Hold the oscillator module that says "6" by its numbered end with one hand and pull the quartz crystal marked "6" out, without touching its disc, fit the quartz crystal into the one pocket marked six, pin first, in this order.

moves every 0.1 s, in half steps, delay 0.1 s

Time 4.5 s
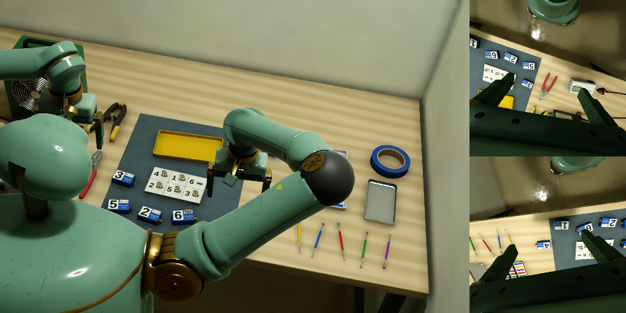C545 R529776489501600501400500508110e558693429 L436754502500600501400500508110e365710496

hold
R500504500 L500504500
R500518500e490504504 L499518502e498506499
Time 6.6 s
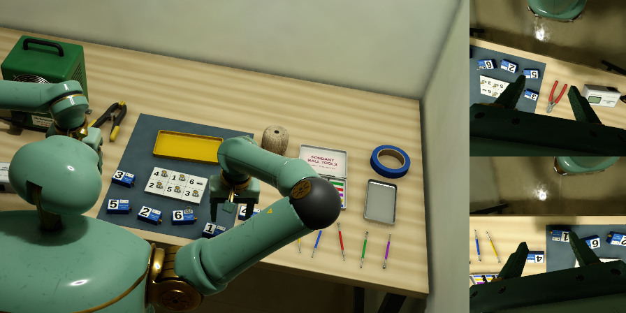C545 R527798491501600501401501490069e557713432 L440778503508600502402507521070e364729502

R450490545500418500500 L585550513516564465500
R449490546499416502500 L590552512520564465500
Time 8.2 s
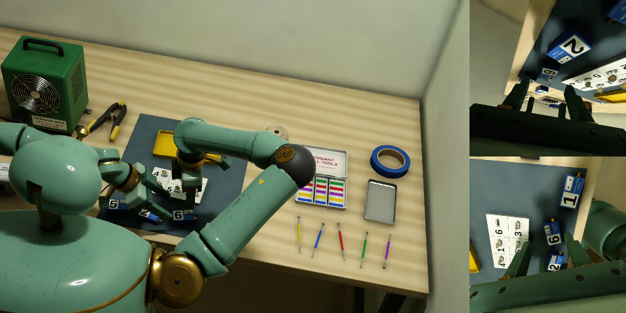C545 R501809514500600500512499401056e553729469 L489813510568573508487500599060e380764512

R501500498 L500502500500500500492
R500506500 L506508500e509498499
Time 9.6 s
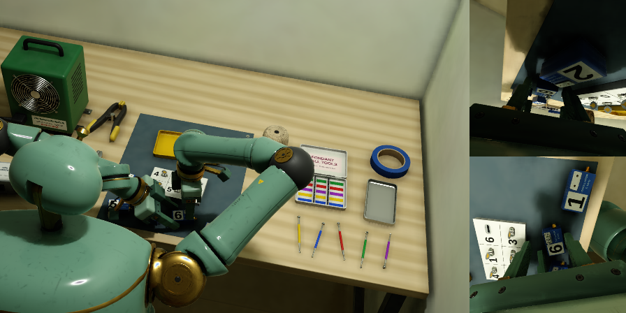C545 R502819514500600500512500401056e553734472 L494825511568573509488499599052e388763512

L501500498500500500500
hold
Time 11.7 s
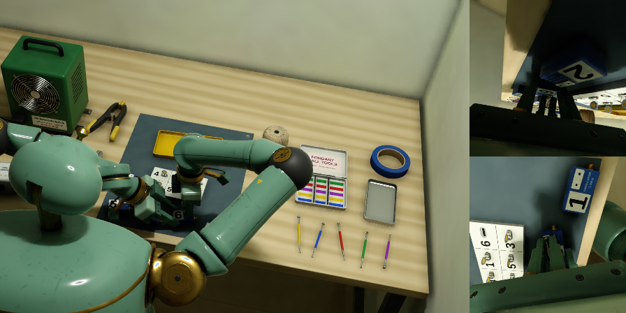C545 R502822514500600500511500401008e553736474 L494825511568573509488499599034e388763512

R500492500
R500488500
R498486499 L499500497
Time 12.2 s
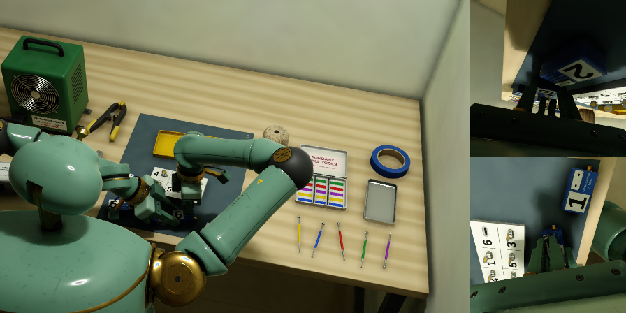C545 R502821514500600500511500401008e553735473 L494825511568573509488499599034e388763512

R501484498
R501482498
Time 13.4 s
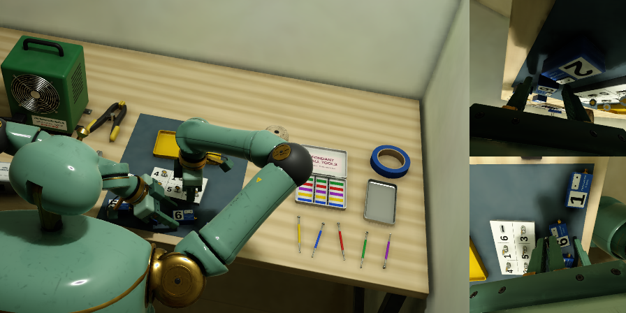C545 R503812519500600500503500400008e551731472 L493823511568573510486499599052e388762512

R516492567500526500500e489526528 L448420505499482502500
R516498569501524498500e486528529 L431414507500478500500
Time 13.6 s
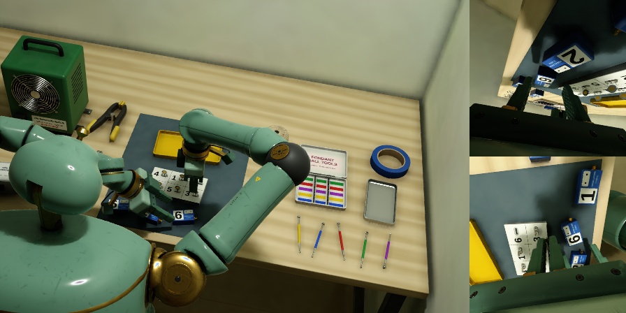C545 R504811526499600499493499400008e551733474 L489816512567573513481500598052e385758512

R514506566501522498500e481526531 L421420509500478500500
R513512555502516501500 L426434511500482500500
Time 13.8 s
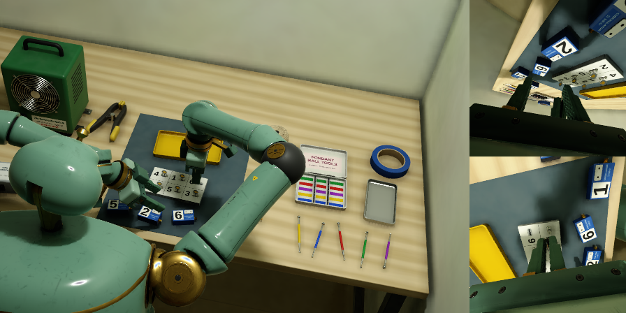C545 R506811533500600499484499401008e549736477 L481807512566573519473500596052e378751511

R510514540503510499500 L438448510500486500500
R506516522503506499500 L455470506500488500500
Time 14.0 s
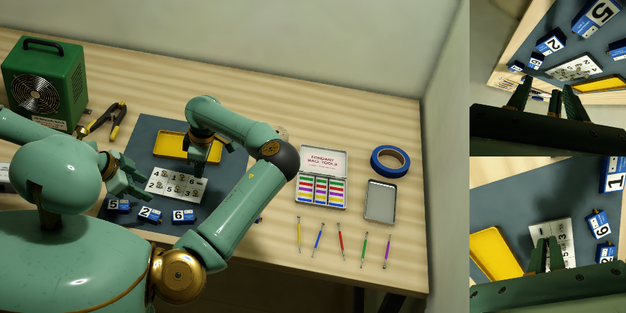C545 R507813539499600499479499402008e547738480 L474801514565573523467500594052e370746510

R502514512 L472482506
L486492503
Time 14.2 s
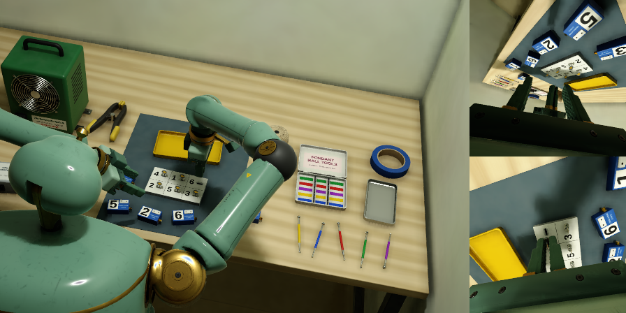C545 R508814541500600499477499403008e546739482 L470798514564572525463500593052e365744508

hold
R500498500 L499498497
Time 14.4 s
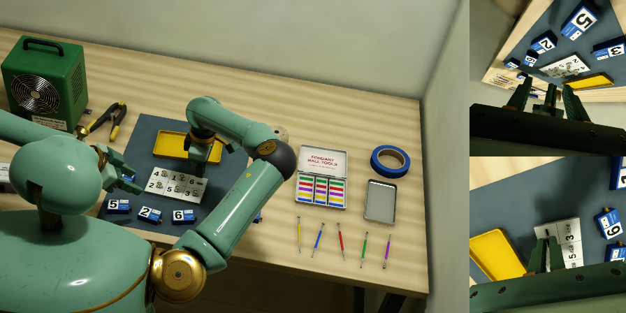C545 R508815541500600500477500403008e545740482 L469797515564573526463500593052e363743508

L501498498500498500500
hold
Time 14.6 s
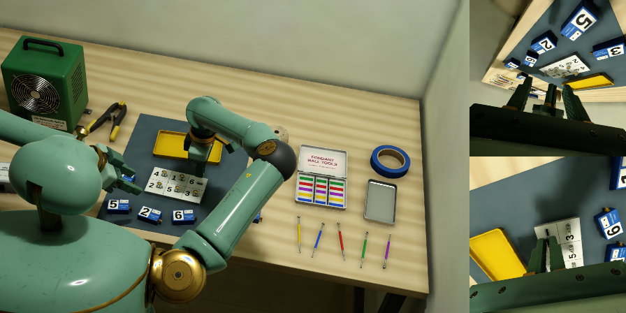C545 R508815541500600500477500403008e546740482 L469797515564573526463500593052e363743508

hold
hold
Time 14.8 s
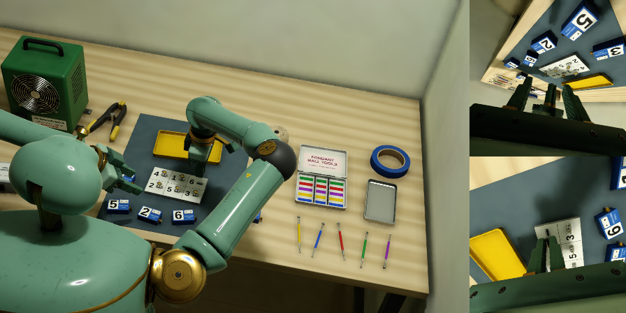C545 R508815541500600500478500403008e545740482 L469797515564573526463500593052e363743508

hold
R501498498
hold
R499498497
R499498497
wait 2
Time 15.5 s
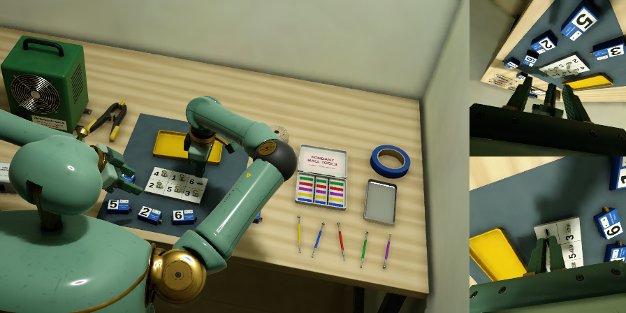C545 R508815541500600500477500403008e546740482 L469797515564573526463500593052e363743508

R500504500
R500512500
R501522498
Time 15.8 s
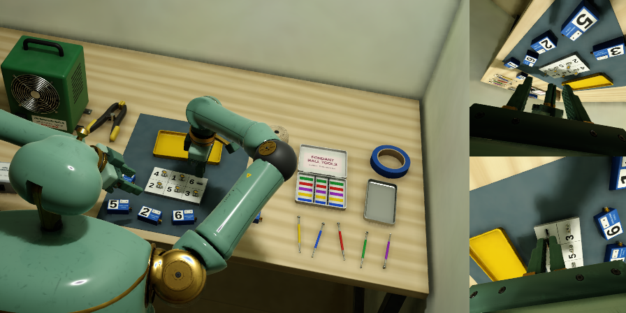C545 R508815541500600500477500403008e546740482 L469797515564573526463500593052e363743508

R501526498
R501524498
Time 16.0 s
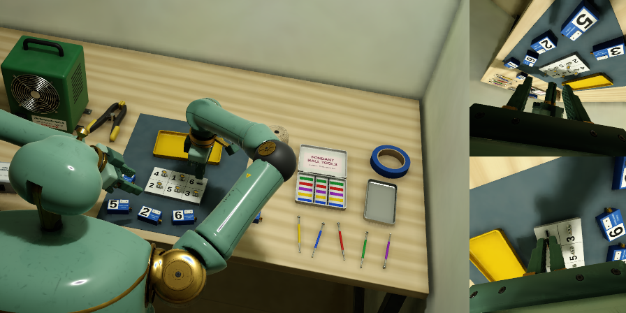C545 R508817541500600500478500403008e546741483 L469797515564573526463500593052e363743508

R500518500
R500512500
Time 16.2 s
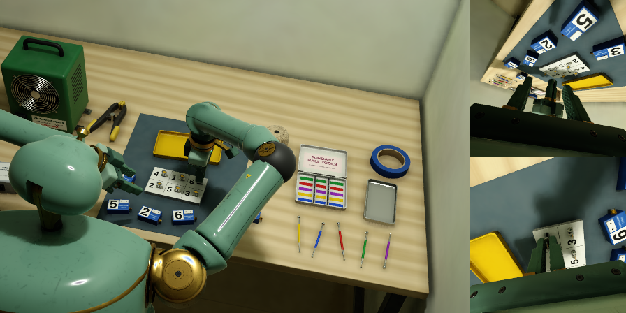C545 R508820541500600500477500403008e546742483 L469797515564573526463500593052e363743508

R500508500
hold
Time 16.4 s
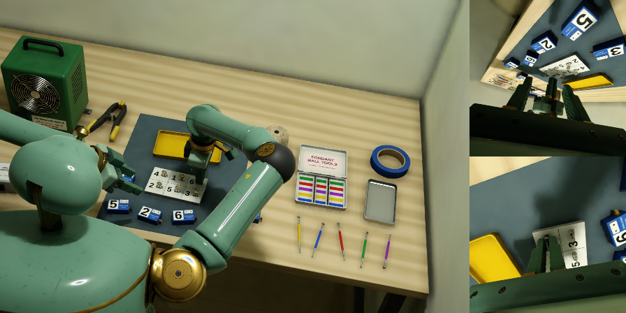C545 R508822541500600500478500403008e545743483 L469797515564573526463500593052e363743508

hold
hold
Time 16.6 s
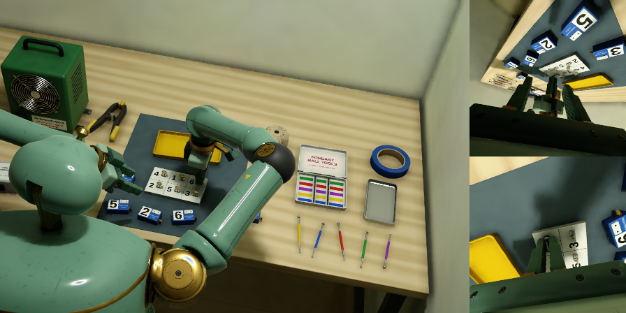C545 R508822541500600500478500403008e545743484 L469797515564573526463500593052e363743508

R499502497
R499504497
R499506497
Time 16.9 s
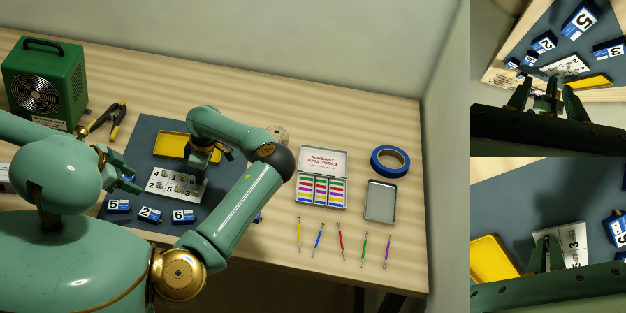C545 R508822541500600500478500403008e545743484 L469797515564573526463500593052e363743508

R500504500
R500504500
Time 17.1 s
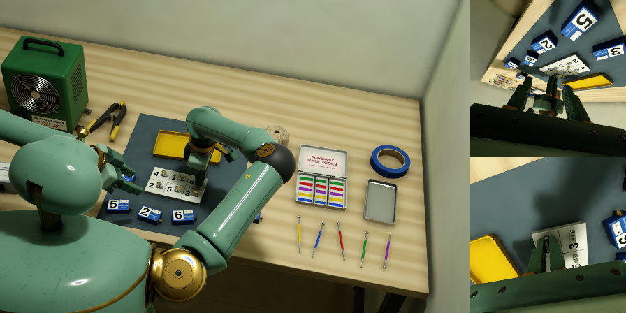C545 R508823541500600500477500403008e545743484 L469797515564573526463500593052e363743508

R500504500
hold
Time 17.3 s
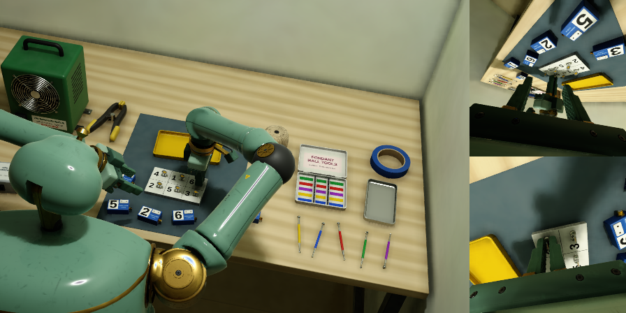C545 R508824541500600500477500403008e545744484 L469797515564573526463500593052e363743508

hold
hold
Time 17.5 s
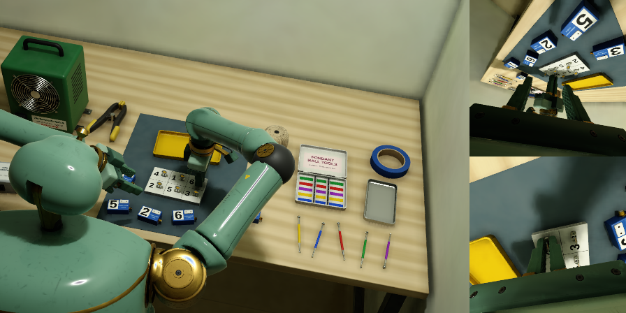C545 R508824541500600500478500403008e545744484 L469797515564573526463500593052e363743508

R501500498
R501502498
R499504497
R498504499
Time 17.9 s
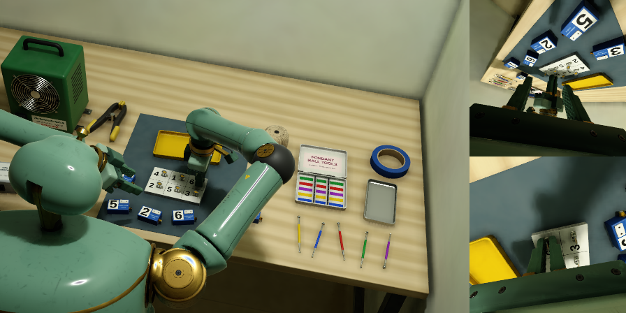C545 R508825541500600500478500403008e545744484 L469797515564573526463500593052e363743508

hold
hold
hold
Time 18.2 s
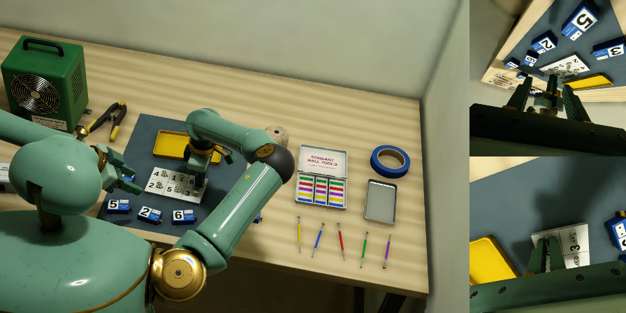C545 R508825541500600500478500403008e545744484 L469797515564573526463500593052e363743508

R500502500
R502500501
hold
R499500502
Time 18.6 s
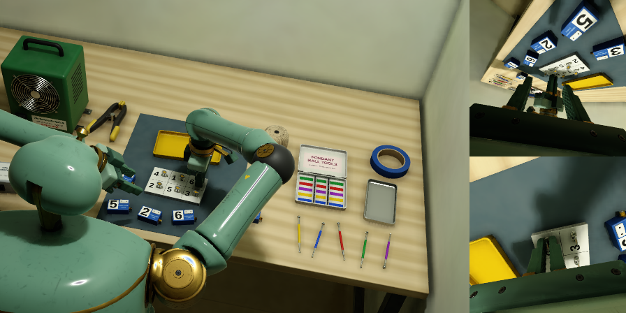C545 R508825541500600500478500403008e545744484 L469797515564573526463500593052e363743508

R498500499
R496500499
R497500497
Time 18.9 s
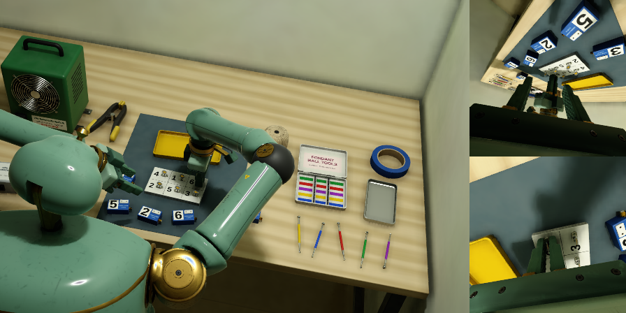C545 R508825541500600500477500403008e545744484 L469797515564573526463500593052e363743508

R500500496
hold
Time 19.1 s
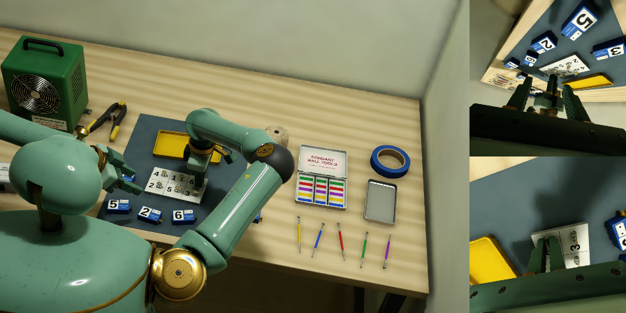C545 R508825541500600500477500403008e545744484 L469797515564573526463500593052e363743508

hold
R501500498
hold
hold
R500498500
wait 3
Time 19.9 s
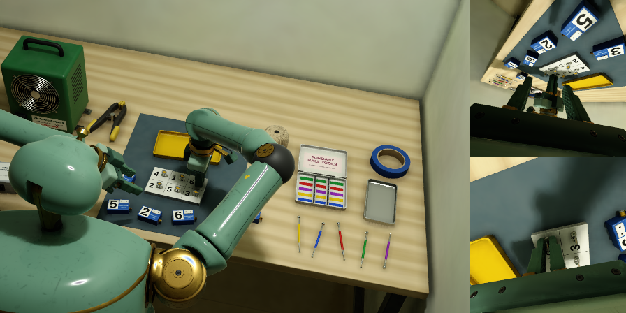C545 R508825541500600500478500403008e545744484 L469797515564573526463500593052e363743508

R501498498
hold
hold
R498500499
hold
hold
R500498500
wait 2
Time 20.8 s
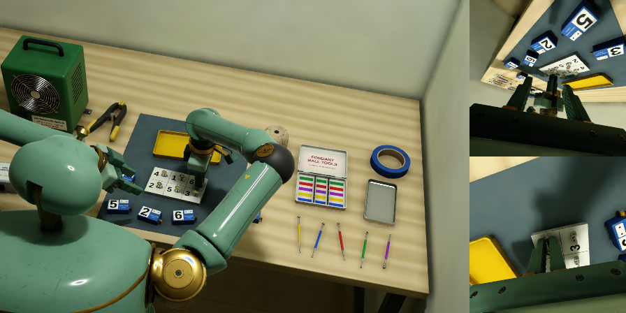C545 R508825541500600500477500403008e545744484 L469797515564573526463500593052e363743508

hold
hold
R500500500
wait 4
R499500497
hold
hold
hold
R501500498500500500516
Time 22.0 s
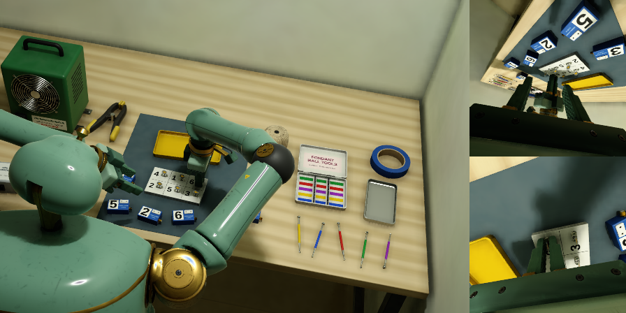C545 R508825541500600500478500403008e545744484 L469797515564573526463500593052e363743508

hold
hold
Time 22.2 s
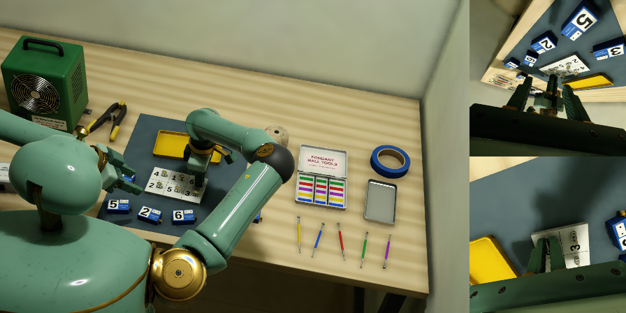C545 R508825541500600500478500403022e545744484 L469797515564573526463500593052e363743508

R500498500
hold
hold
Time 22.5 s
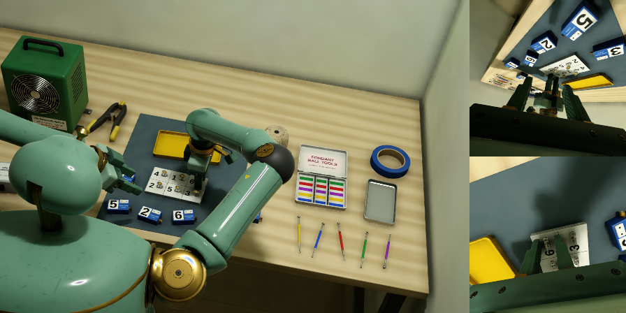C545 R508825541500600500477500403024e545744484 L469797515564573526463500593052e363743508

hold
R499492497
R499482497
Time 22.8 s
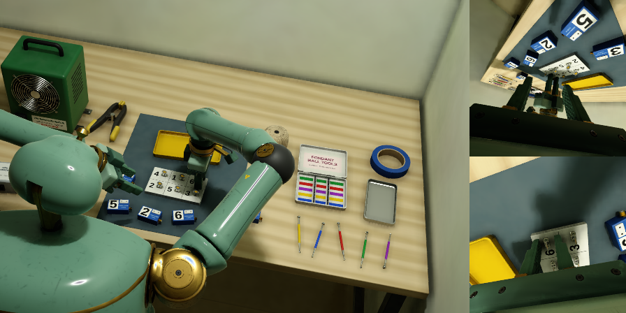C545 R508825541500600500478500403024e545744484 L469797515564573526463500593052e363743508

R500464500
R500450500e504484491
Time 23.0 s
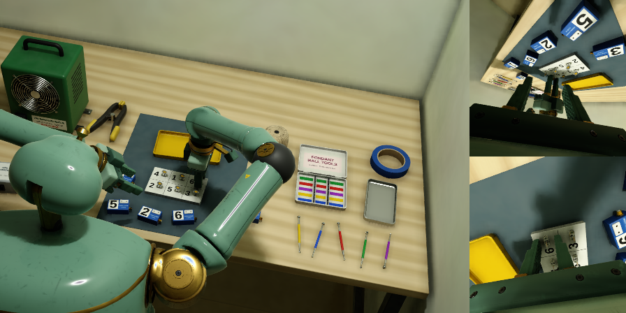C545 R508822541500600500478500403024e545743484 L469797515564573526463500593052e363743508

R501438498
R501430498
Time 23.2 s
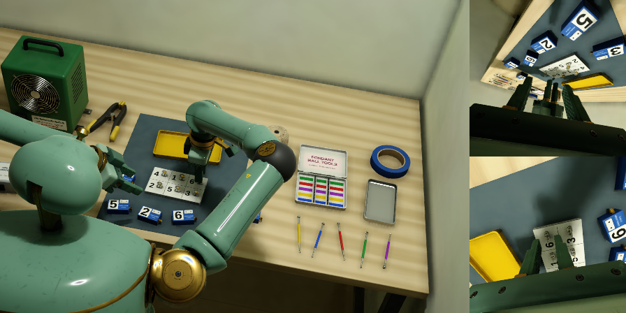C545 R508817541500600500477500403024e546741483 L469797515564573526463500593052e363743508

R498428499e503478486
R498434499e504488491
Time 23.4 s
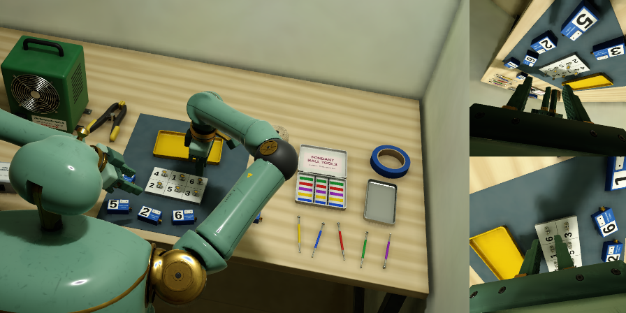C545 R508809541500600501477501403024e546738481 L469797515564573526463500593052e363743508

R500450500
R500466500
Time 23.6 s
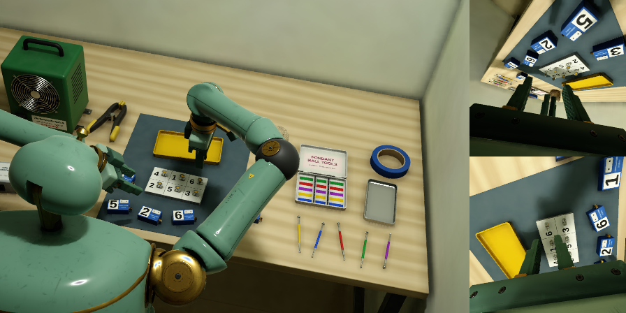C545 R508803541500600501477501403024e546737480 L469797515564573526463500593052e363743508

R499482497
hold
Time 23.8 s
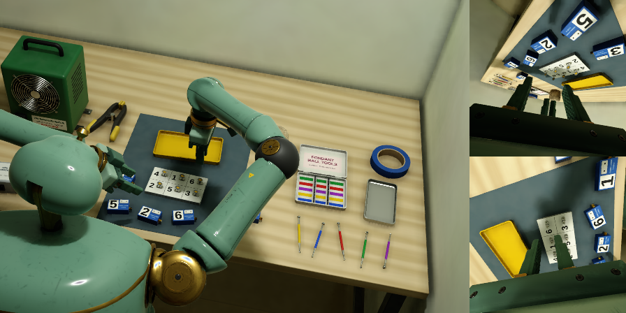C545 R508800541500600500477500403024e546735480 L469797515564573526463500593052e363743508

hold
hold
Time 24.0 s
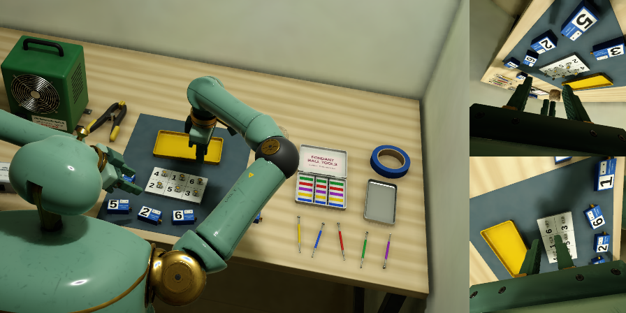C545 R508799541500600500477500403024e546735479 L469797515564573526463500593052e363743508

hold
hold
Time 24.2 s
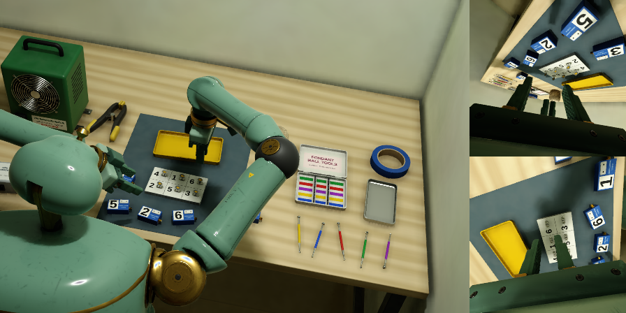C545 R508800541500600500477500403024e546735479 L469797515564573526463500593052e363743508

hold
hold
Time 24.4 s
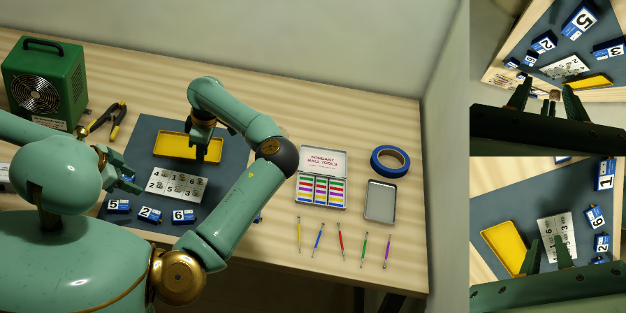C545 R508800541500600500477500403024e546735479 L469797515564573526463500593052e363743508

hold
hold
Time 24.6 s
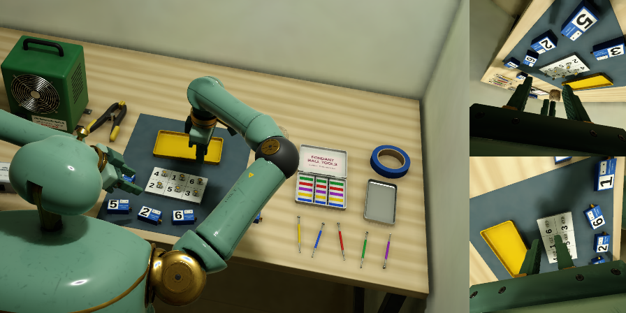C545 R508800541500600500477500403024e546735480 L469797515564573526463500593052e363743508

done
